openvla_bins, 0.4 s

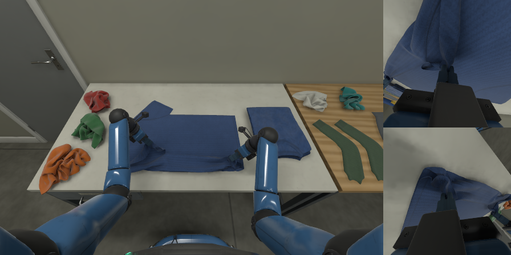R 206 150 841, -44 52 73, -72 28 -63, 4. L -220 75 868, 34 52 78, -62 -50 61, 5. Base. Head 0 52. Camera 1624, 0 -62 -79

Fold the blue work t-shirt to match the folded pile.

128 124 142 105 145 158 0 128 118 161 103 121 92 18 128 128 128 128 128
